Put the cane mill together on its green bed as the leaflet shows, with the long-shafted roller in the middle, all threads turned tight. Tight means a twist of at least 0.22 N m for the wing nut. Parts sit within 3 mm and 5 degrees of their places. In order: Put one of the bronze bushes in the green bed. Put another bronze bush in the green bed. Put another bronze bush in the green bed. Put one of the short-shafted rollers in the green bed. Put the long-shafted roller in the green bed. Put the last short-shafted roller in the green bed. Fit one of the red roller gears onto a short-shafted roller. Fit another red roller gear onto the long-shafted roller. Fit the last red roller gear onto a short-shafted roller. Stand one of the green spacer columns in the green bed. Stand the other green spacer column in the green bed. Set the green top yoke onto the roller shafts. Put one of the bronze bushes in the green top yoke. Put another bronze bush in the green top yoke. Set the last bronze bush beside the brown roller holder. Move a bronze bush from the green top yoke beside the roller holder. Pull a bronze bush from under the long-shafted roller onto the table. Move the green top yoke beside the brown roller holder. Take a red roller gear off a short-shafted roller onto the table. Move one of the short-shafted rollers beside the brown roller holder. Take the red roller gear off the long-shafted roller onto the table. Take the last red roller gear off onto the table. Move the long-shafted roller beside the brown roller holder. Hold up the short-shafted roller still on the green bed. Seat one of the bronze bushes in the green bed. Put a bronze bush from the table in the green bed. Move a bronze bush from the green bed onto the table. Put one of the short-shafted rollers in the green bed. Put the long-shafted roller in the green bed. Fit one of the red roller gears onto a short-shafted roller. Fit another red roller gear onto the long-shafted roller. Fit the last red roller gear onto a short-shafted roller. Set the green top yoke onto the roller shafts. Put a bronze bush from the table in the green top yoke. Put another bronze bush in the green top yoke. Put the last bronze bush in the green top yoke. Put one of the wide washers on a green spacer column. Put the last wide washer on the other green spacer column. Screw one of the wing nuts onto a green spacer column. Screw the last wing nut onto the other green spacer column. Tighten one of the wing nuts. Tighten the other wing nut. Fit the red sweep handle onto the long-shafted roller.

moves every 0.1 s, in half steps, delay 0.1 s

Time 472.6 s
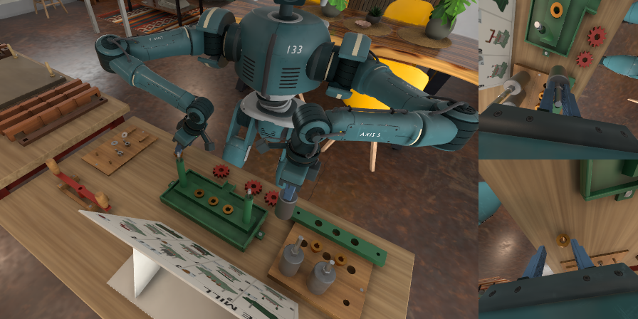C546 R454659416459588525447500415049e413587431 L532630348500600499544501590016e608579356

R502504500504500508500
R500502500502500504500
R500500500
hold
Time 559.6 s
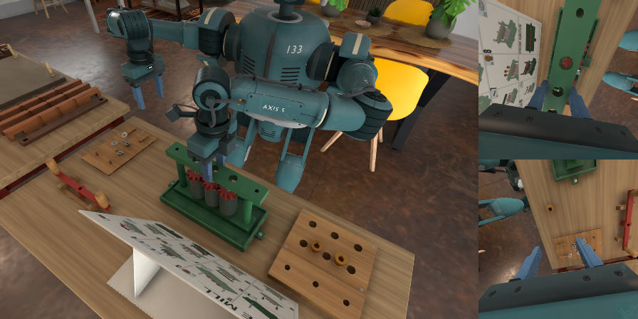C546 R434615421499600499447499415067e401582484 L486615351500600499554501584040e560574356

L500494502
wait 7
L502490502
hold
hold
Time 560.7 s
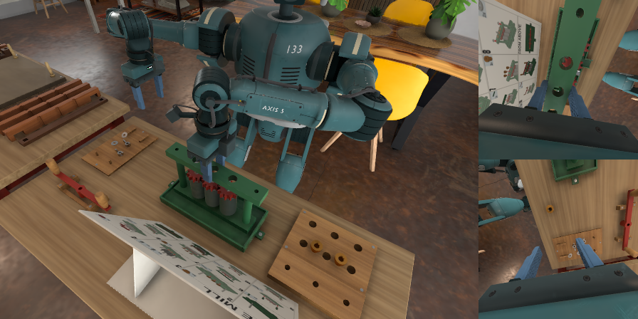C546 R434615421499600499447499415067e401582485 L486615351500600499554501584040e560574356

hold
L497494514
L495494530e496496502
L492496546500500498500e492494504
L490498550e488492506
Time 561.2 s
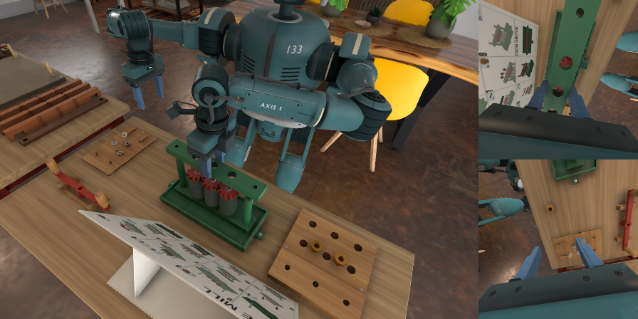C546 R434615421499600499447499415067e401582485 L485616355500600499554501584040e560574356

L491510538e494504502
L497522522e498510500
Re500496502 L500524508e502514498
L500520502e502512498
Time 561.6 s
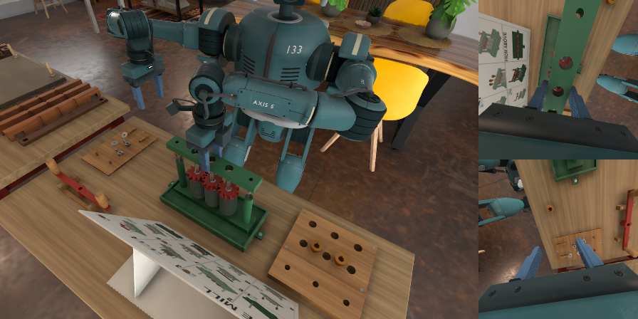C546 R434615421499600499447499415067e401582484 L484620362501600499554500584040e558575357

L500510502e504508498
L500508502e500502500
L500504500
L500500500
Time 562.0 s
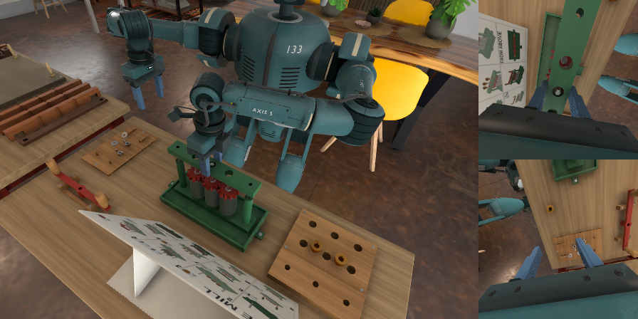C546 R434615421499600499447499415067e401581485 L484624362500600499554500584040e559578356

L502498500
L502498500
hold
hold
L502494498
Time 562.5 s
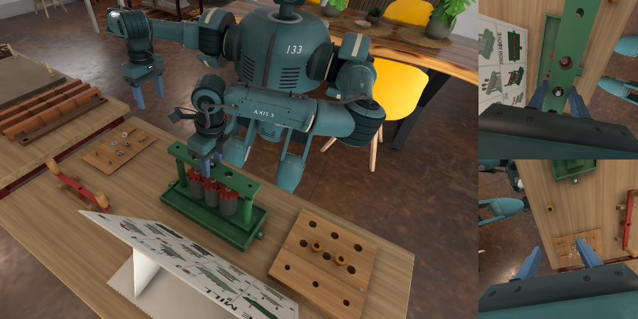C546 R434615421499600499447499415067e401581485 L484625362499600500554500584040e559578356

L504492496
L504492496498498496500
L504490500
L506490504498500498500
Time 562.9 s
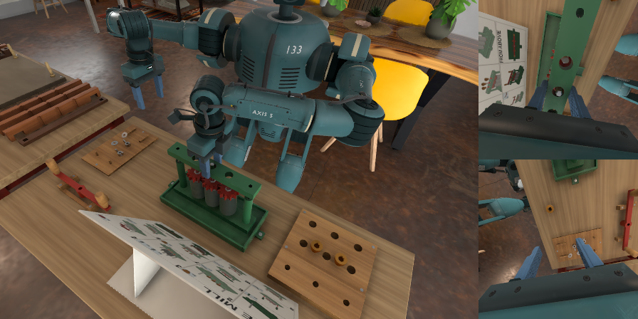C546 R434615421499600499447499415067e401581485 L484625362501600500554500584040e559578356

hold
L504492504
L500492502
L498492500
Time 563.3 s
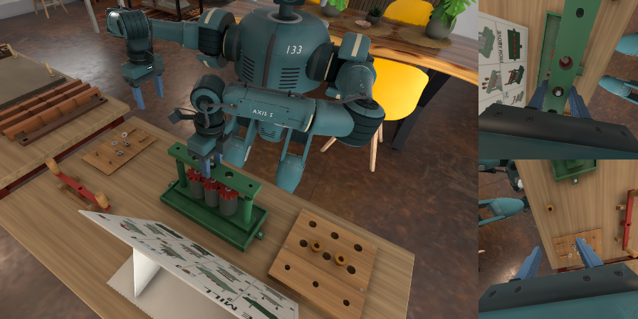C546 R434615421499600499447499415067e401581485 L484625362501600499554501584040e559578356

L498492500500500498500
hold
L500492504498500500500
L502492506
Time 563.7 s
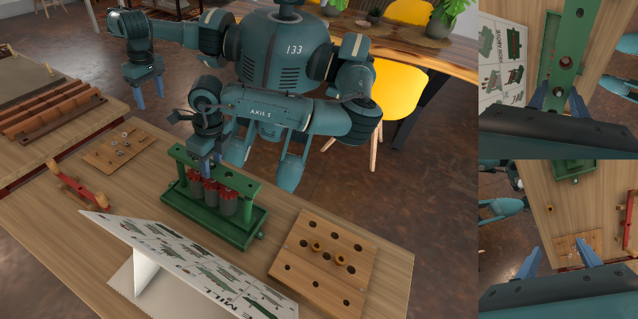C546 R434615421499600499447499415067e401581485 L484625362502600499554500584040e558578357

L502492506
L504492504
L504492500502500498500
hold
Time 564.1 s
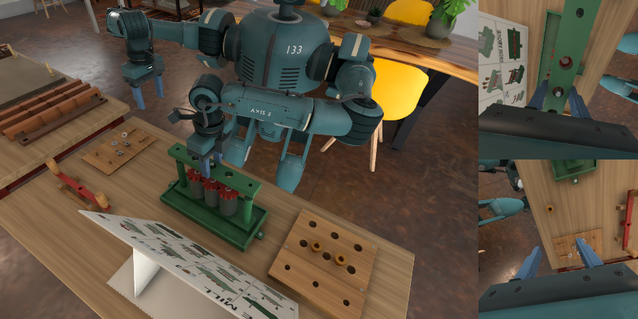C546 R434615421499600499447499415067e401581485 L484625362502600498554501584040e558578357

hold
hold
L502496502
L500500502500500500500
L500504502
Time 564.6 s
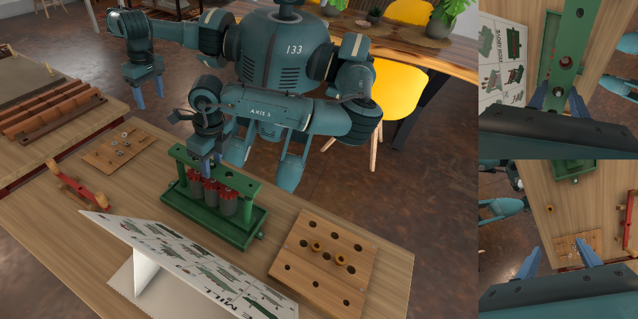C546 R434615421499600499447499415067e401581485 L484625362502600498554500584040e558578357

L500502502500500502500
L498498502
L496494500
L498494498
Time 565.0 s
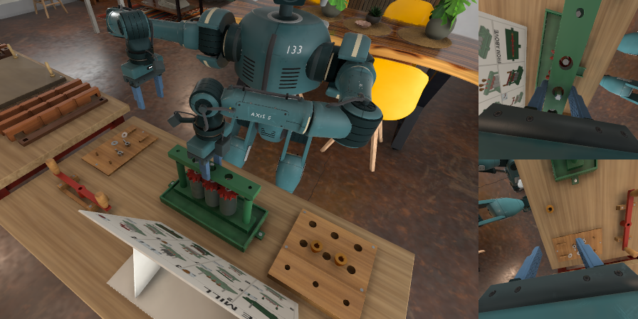C546 R434615421499600499447499415067e401581485 L484627362502600498554500584040e558579356

L502494498
L504494498
L504494500
hold
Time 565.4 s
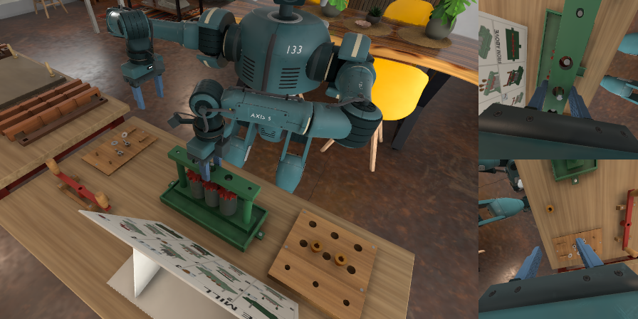C546 R434615421499600499447499415067e401581485 L484627361501600499554500584040e558580356

L502494504
L500496506
L498496506
L500494506
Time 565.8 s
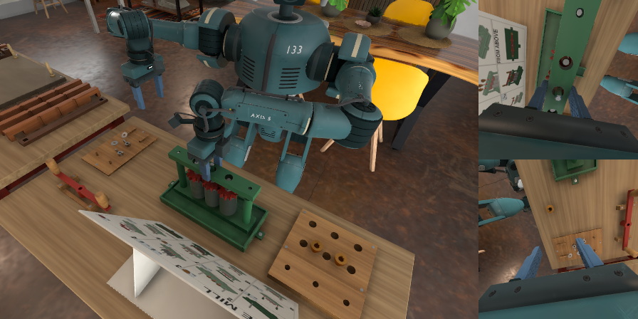C546 R434615421499600499447499415067e401581485 L484628362502600498554501584040e558580356

L504494504
L506496502
L506496500
L502496502
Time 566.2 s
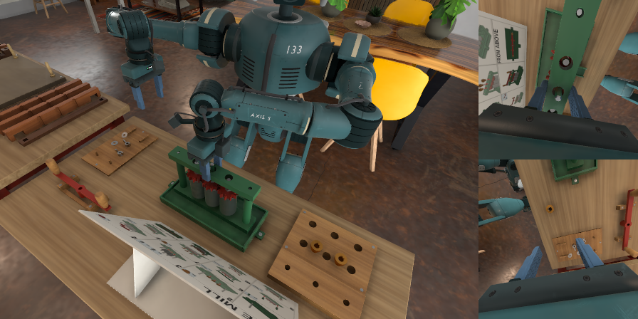C546 R434615421499600499447499415067e401581485 L484628362502600498554501584040e558580356

L500498502
hold
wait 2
L500494498
L500492496504500504500
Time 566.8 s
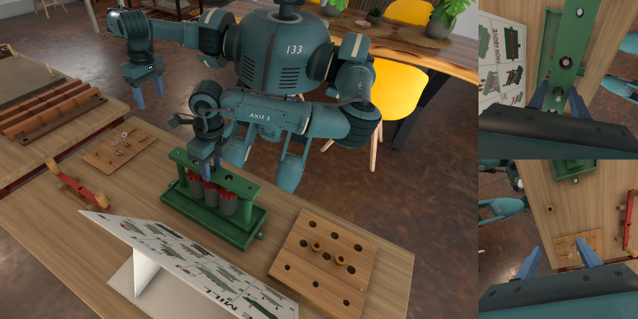C546 R434615421499600499447499415067e401581485 L484628362503600497554501584040e558580357

L502492498
L504492502
L504492504
L504492504
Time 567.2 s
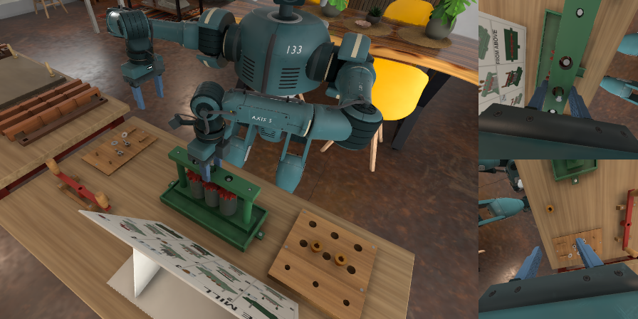C546 R434615421499600499447499415067e401581485 L484628362501600500554500584040e559580356

L502492504500500502500
L500492502502500502500
L496492500
L494492500
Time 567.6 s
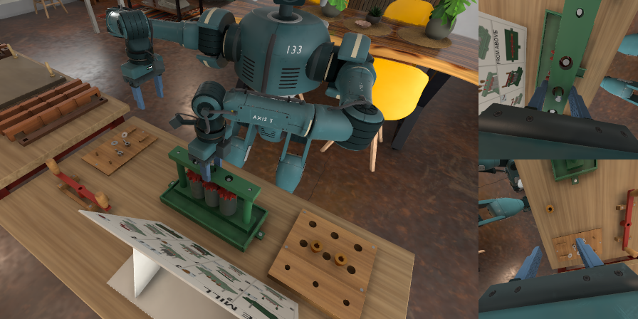C546 R434615421499600499447499415067e401581485 L484629362500600499554501584040e559581356

L496492502
L500492504500500502500
L500492506
L502494508
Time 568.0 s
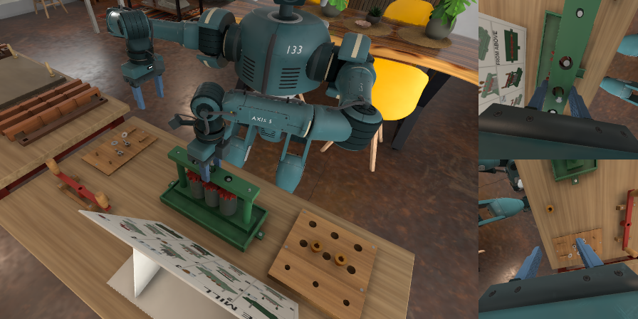C546 R434615421499600499447499415067e401581485 L484629362500600500554500584040e559581356

L500494504502500502500
L500494502502500502500
hold
hold
